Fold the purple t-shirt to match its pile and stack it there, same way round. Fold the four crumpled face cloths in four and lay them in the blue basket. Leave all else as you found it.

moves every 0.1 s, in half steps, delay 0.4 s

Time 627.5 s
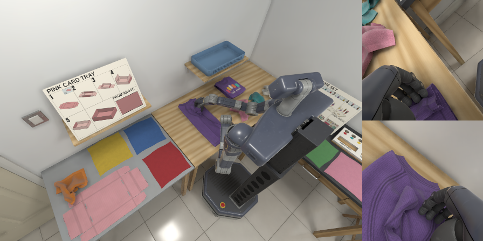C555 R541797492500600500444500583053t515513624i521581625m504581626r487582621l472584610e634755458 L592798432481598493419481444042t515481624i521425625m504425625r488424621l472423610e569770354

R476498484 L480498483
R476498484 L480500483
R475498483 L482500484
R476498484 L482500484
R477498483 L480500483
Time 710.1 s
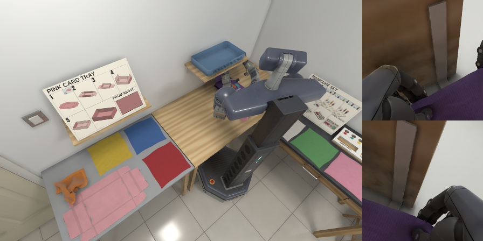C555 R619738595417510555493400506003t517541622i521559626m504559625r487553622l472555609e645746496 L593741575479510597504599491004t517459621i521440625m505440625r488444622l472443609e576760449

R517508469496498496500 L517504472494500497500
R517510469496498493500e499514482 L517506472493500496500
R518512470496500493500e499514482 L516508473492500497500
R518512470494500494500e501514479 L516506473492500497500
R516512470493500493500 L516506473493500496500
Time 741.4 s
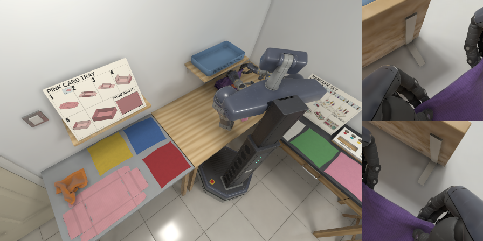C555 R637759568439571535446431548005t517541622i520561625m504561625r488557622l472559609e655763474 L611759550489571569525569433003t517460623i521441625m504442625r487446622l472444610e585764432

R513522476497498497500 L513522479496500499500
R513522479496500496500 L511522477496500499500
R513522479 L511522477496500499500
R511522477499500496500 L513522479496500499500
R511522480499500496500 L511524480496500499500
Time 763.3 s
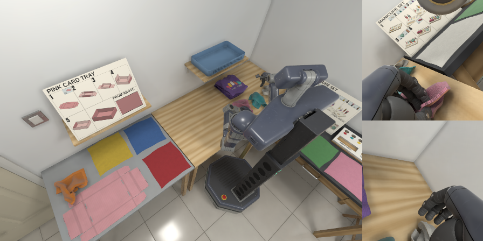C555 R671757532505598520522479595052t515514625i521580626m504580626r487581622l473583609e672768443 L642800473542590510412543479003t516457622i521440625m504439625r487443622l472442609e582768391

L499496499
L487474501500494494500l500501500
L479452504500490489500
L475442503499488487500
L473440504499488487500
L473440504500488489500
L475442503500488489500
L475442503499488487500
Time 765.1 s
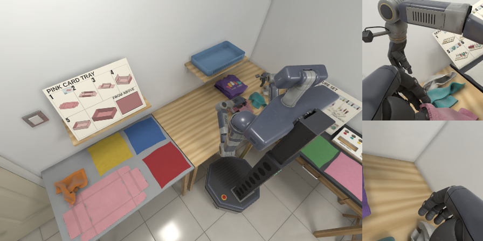C555 R670757532504598521521479595052t515514625i521580626m504580626r487581622l473583609e672769442 L621764475555579527436561454002t516457621i521440625m504440625r487444622l472443609e579770381

R473498490510470501500 L458454489503480494500
R475498492510470504500 L458456489503482494500
R476496490510468504500 L458456489504482496500
R475496489511468503500 L460454489504482496500
R473498490511470503500 L460454489503482494500
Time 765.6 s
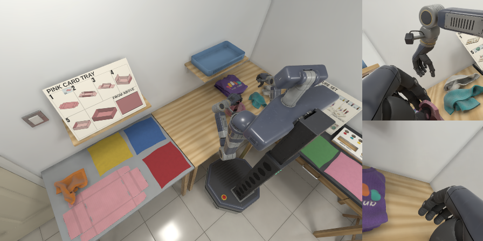C555 R662756530494595531491469595052t515514625i521580626m504580626r487581622l473583609e670770434 L608750473553575540449566445002t515457621i521440625m504440625r487444622l472443609e579770376

R475496492511470503500 L458456489503482494500
R475496492510468504500 L458456489503482494500
R475496492510468504500 L460454489503482494500
R475496492511470503500 L460454489503480494500
R475498492510470501500 L453462484504482496500
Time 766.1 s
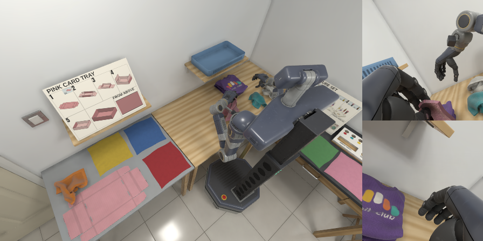C555 R654755528482591537465459584052t515514625i521580626m504580626r487581622l473583609e669770431 L596738470548571551463570439002t515457621i521440625m504440625r487444622l472443609e579770375

R475498489508468503500 L446468477507484499500
R473498479507468507500 L443472475507484499500
R473500470506470511500m500499500l500499500 L445472476507484499500
R475500466504470510500 L446472475507484499500
R473500465504468510500t500501500r500499500 L446472475507484499500
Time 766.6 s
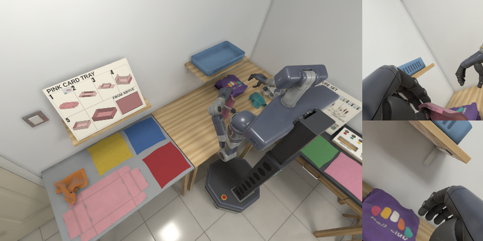C555 R647755526469588538445452568052t515514625i521580626m504580626r487581622l473583609e670770432 L585728468543567561475573436002t515457621i521440625m504440625r487444622l472443609e579770377

R473500465503468511500 L445472476507484499500
R475500466503470511500t500502500i500499500m500499500 L443472477507484499500
R473500467504470513500t500501500 L445472476507484499500
R472500466504468513500t500501500l500499500 L445472476507484499500e493496533
R473500465503468511500 L445472476507484499500
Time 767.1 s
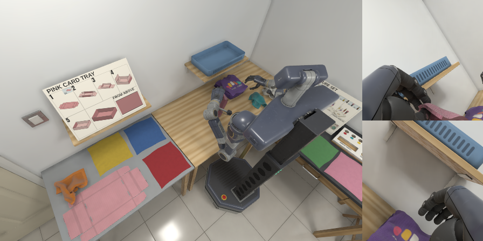C555 R639755518451582530433443547051t515514625i521580626m504580626r487580622l473582609e669770431 L569720462533562571486577438002t514457621i521440625m504440625r487444622l472443609e579770379

R472500466504468510500i500499500r500499500 L446472477506484497500
R472500466504468510500 L445472476506484497500
R473500467503470511500t500501500m500499500 L445472476507484499500
R473502467503470511500 L445472476507484499500
R472502466506468511500i500499500r500499500l500499500 L451474476507484499500
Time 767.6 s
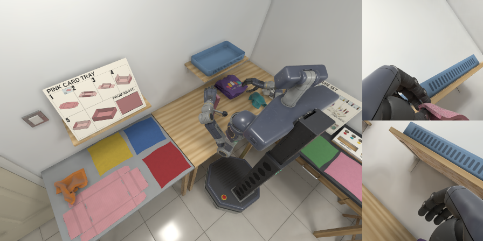C555 R630755508435574515429433522049t515515625i521579626m504579626r487580622l473581609e670770432 L552711456522557580498582443002t514457621i521440625m504440625r487444622l472443609e576769388

R472500466506468511500 L470482484
R475500469503472511500
R484500482501482507500
L501500499
hold
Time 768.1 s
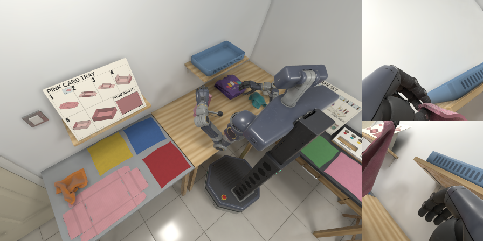C555 R623755499426567499433426500047t515516625i521578626m504578626r487579622l473581609e670770435 L539705451512552585506585447002t514457621i521440625m504440625r487444622l472443609e570767395

hold
hold
hold
hold
hold
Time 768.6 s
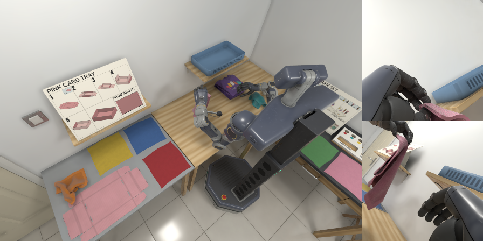C555 R620755496424564491436423492047t515516625i521578626m504578626r487578622l473580609e671770436 L538705451512552585506585447002t514457621i521440625m504440625r487444622l472443609e569766396

hold
hold
hold
hold
hold
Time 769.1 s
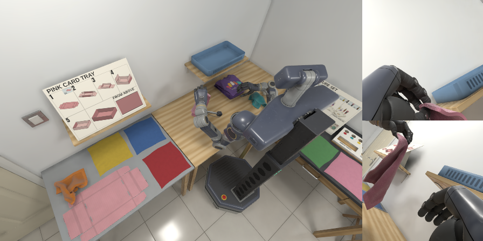C555 R620755496424564491436423493047t515516625i521578626m504578626r487578622l473580609e671770436 L538705451512552585506585447002t514457621i521440625m504440625r487444622l472443609e569766396

hold
hold
hold
hold
hold
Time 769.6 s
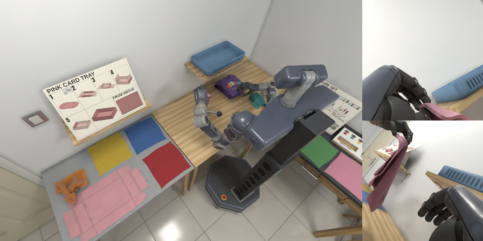C555 R620755496424564491436423493047t515516625i521578626m504578626r487578622l473580609e671770436 L538705451512552585506585447002t514457621i521440625m504440625r487444622l472443609e569766396

hold
hold
hold
hold
hold
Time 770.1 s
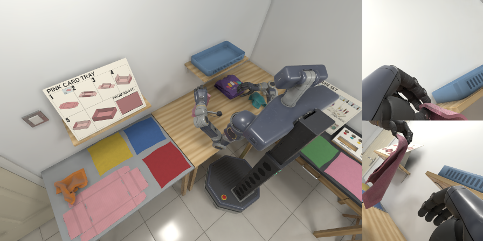C555 R620755496424564491436423493047t515516625i521578626m504578626r487578622l473580609e671770436 L538705451512552585506585447002t514457621i521440625m504440625r487444622l472443609e569766396

hold
hold
hold
hold
hold
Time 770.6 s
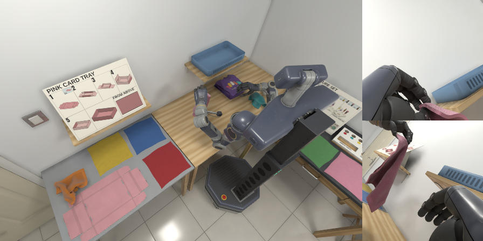C555 R620755496424564491436423493047t515516625i521578626m504578626r487578622l473580609e671770436 L538705451512552585506585447002t514457621i521440625m504440625r487444622l472443609e569766396

hold
hold
hold
hold
hold
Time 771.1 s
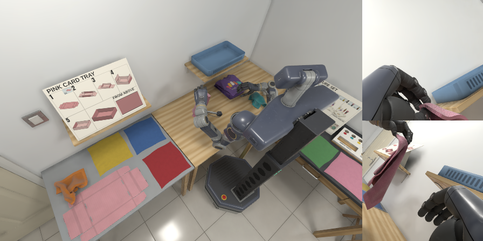C555 R620755496424564491436423493047t515516625i521578626m504578626r487578622l473580609e671770436 L538705451512552585506585447002t514457621i521440625m504440625r487444622l472443609e569766396

hold
hold
hold
hold
hold
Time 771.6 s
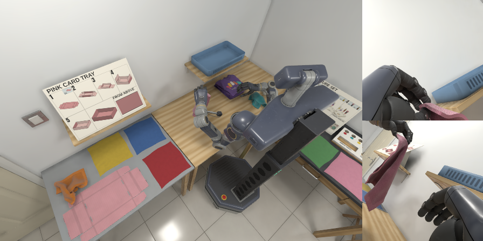C555 R620755496424564491436423493047t515516625i521578626m504578626r487578622l473580609e671770436 L538705451512552585506585447002t514457621i521440625m504440625r487444622l472443609e569766396

hold
hold
hold
hold
hold
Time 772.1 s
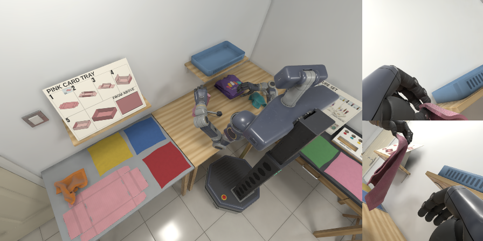C555 R620755496424564491436423493047t515516625i521578626m504578626r487578622l473580609e671770436 L538705451512552585506585447002t514457621i521440625m504440625r487444622l472443609e569766396

hold
hold
hold
hold
hold
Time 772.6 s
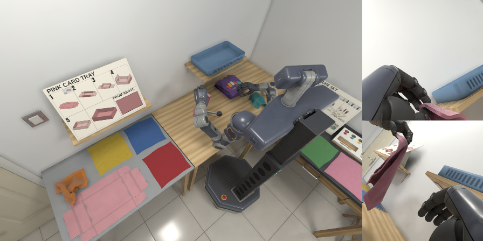C555 R620755496424564491436423493047t515516625i521578626m504578626r487578622l473580609e671770436 L538705451512552585506585447002t514457621i521440625m504440625r487444622l472443609e569766396

hold
hold
hold
hold
hold
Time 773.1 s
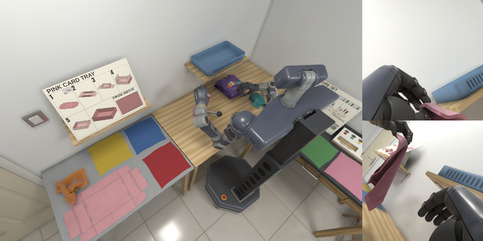C555 R620755496424564491436423493047t515516625i521578626m504578626r487578622l473580609e671770436 L538705451512552585506585447002t514457621i521440625m504440625r487444622l472443609e569766396

hold
hold
hold
hold
hold
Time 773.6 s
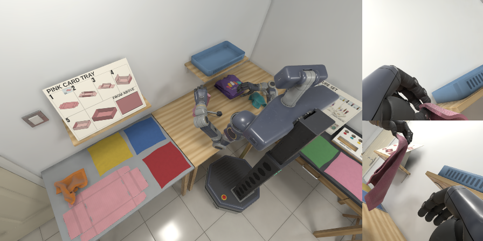C555 R620755496424564491436423493047t515516625i521578626m504578626r487578622l473580609e671770436 L538705451512552585506585447002t514457621i521440625m504440625r487444622l472443609e569766396

hold
hold
hold
hold
hold
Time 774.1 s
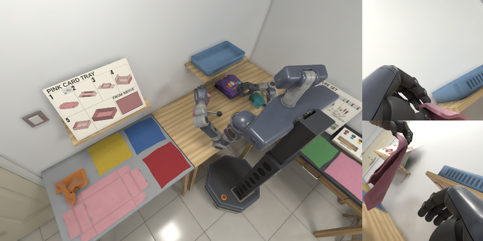C555 R620755496424564491436423493047t515516625i521578626m504578626r487578622l473580609e671770436 L538705451512552585506585447002t514457621i521440625m504440625r487444622l472443609e569766396

hold
hold
hold
hold
hold
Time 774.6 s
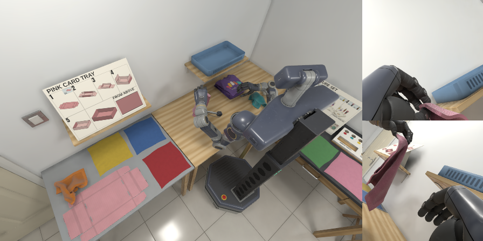C555 R620755496424564491436423493047t515516625i521578626m504578626r487578622l473580609e671770436 L538705451512552585506585447002t514457621i521440625m504440625r487444622l472443609e569766396

hold
hold
hold
hold
hold
hold
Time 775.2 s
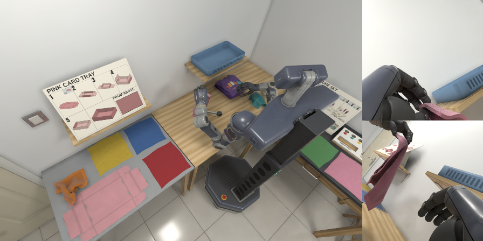C555 R620755496424564491436423493047t515516625i521578626m504578626r487578622l473580609e671770436 L538705451512552585506585447002t514457621i521440625m504440625r487444622l472443609e569766396

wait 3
L500500500
L499500504 B498500501
L497498508 B495500502
L497498511 B493500502
L494498514 B491500502
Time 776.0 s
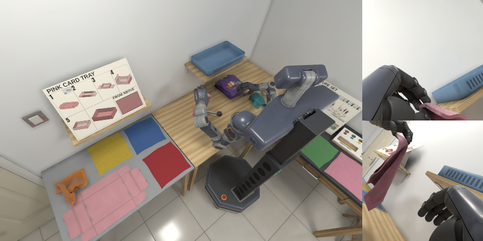C555 R620755496424564491436423493047t515516625i521578626m504578626r487578622l473580609e671770436 L538705451512552585506585447002t514457621i521440625m504440625r487444622l472443609e570766396

L494498520500502500500 B489500503
L492498525 B487500504
L490498527 B486500505
L489498528501502501500 B486500505
L490498530 B485500505
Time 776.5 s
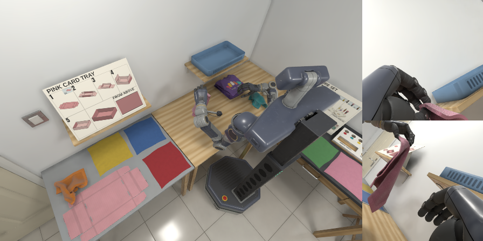C555 R621755493424564491436423492047t515516625i521578626m504578626r487578622l473580609e672770433 L538705451511552585506585447002t514457621i521440625m504440625r487444622l472443609e571766394

L489500531500502500500 B484500505
L492500531 B485500505
L492498528 B485500505
L490498527501502499500 B486500505
L492500525 B487500504
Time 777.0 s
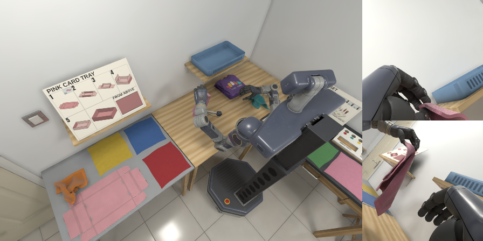C555 R623755486424564489436423491047t515516625i521578626m504578626r487578622l473580609e676770426 L538705451511552585506585447002t514457621i521440625m504440625r487444622l472443609e573764390

L492498523 B489500504
L493498518 B490500503
L496498516 B492500503
L497500511501502501500 B494500502
L497500506 B496500501
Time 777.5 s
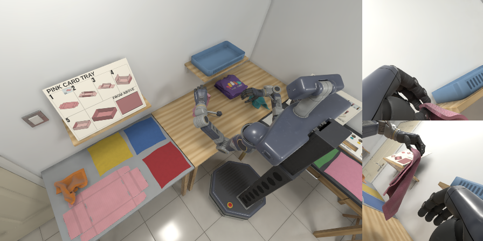C555 R625755479424564488437423490047t515516625i521578626m504578626r487578622l473580609e679770421 L538705451512552585506585447002t514457621i521440625m504440625r487444622l472443609e576762386

L499498501500500500500
hold
hold
hold
L501500496
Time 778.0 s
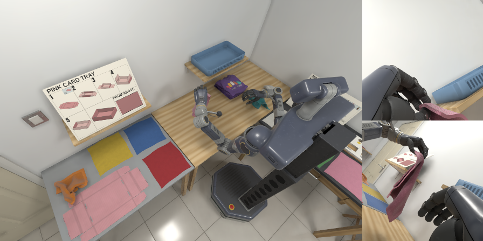C555 R626755476424564488437423489047t515516625i521578626m504578626r487578622l473580609e680770419 L538705451511551585506585448002t514457621i521440625m504440625r487444622l472443609e577761385

hold
hold
hold
hold
hold
